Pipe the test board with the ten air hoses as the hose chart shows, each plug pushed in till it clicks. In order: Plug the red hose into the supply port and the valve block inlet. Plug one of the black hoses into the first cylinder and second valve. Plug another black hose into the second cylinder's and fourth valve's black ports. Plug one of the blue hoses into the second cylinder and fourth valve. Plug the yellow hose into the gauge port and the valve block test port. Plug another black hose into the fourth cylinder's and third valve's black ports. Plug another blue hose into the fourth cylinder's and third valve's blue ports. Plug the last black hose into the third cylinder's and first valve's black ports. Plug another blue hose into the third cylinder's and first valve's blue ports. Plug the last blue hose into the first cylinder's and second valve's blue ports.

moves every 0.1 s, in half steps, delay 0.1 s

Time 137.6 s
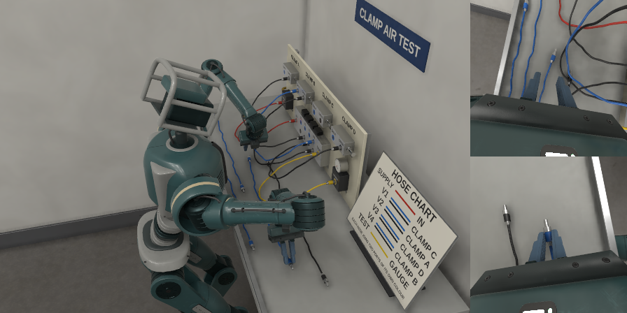C535 R537796515512587452403500476014e540710478 L506779657489586549597500522032e471702686

R517498424497502500500e448526411 L499566470
R509500447e463512445 L498544478
R505500474e481500472 L500522490
Re496498495 L500506497
hold
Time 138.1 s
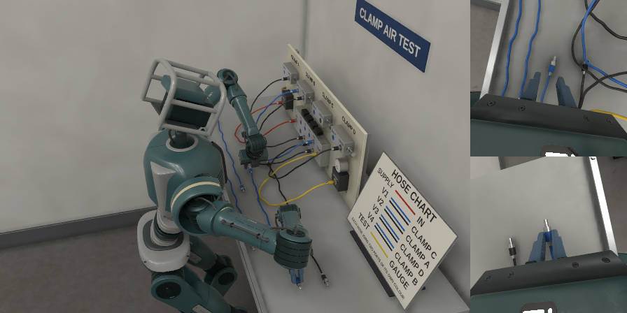C535 R541796497511586451403500477014e528716457 L506794650488586549597500523032e483711682

hold
hold
L500510510500506500500e489516511
L502524522500512500500e481532518
L501534527500514500500e474540522
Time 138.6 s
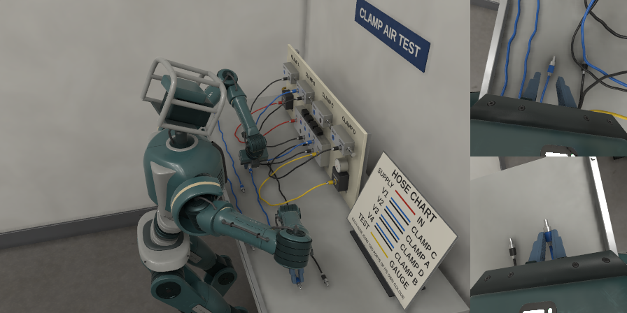C535 R541796497511586451403500477014e529716457 L506795650490587549598500521032e482712683

L501536527500514500500e473538521
L502532519e481534515
L502528509e494532505
L501524504e496522505
L500518503e498518501
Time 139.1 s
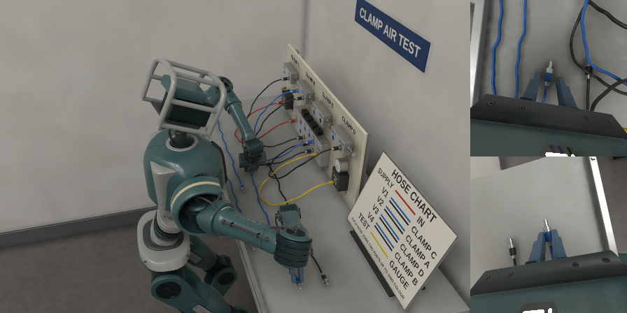C535 R541796497511586451403500477014e529716457 L506803656494587550599500512032e477722687

R500500500 L498510501
hold
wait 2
L498502501
L500500503498500501468
hold
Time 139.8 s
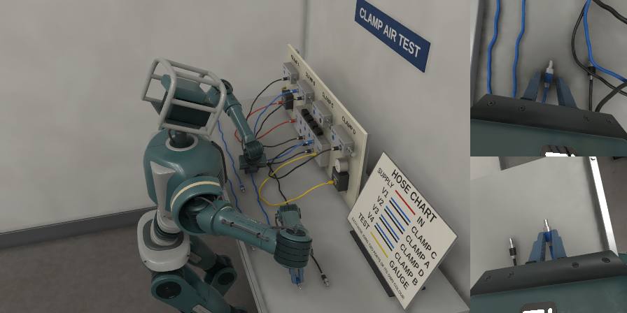C535 R541796497511586451403500477014e529716457 L506805657494586550599500512032e477724687

hold
hold
hold
hold
hold
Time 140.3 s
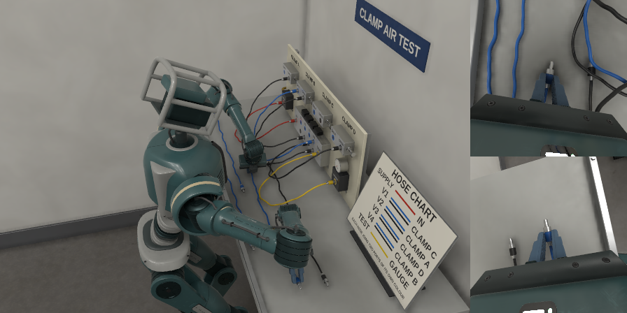C535 R541796497511586451403500477014e529716457 L506805657494587549599500512013e476724688

hold
R499494506 L501484492
R498488514 L501466484
R493482523 L502446476
R488476527 L498434471500502500500
R484464528500496500500 L490430475500504500500
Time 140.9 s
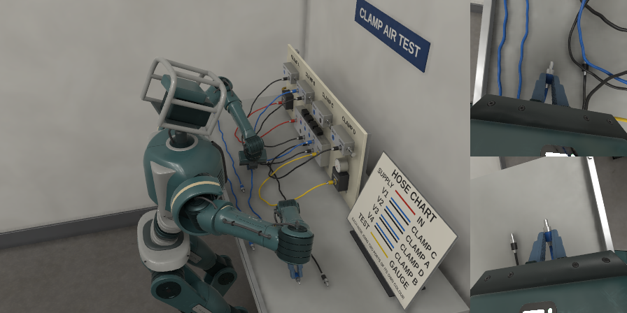C535 R540793501511586451403500477014e530715459 L506796653494587549599500512013e477721687

R482450529500492500500 L486430485500506500500
R492434542500486500500 L497426500500514500500
R505424555500478500500 L513422510500520500500
R515418562500474500500e510446545 L524418514501522502500e468462507
R518416565500474500500e505438549 L528416516503524500500e468464505
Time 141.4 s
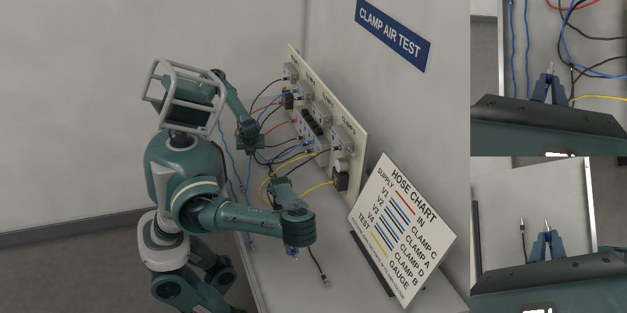C535 R538776513518586453407500464014e533707466 L506776651501587549600500499013e472713688

R518418565500474500500e498426552 L528416516502524499500e467466503
R518418565500474500500e491430550 L527418515500522500500e467460500
R518418565500474500500e484432548 L527416515500524500500e469462499
R518418565500474500500e478436547 L528416513500524500500e472474499
R516418566500474500500e482448545 L527420515500524500500e479482499
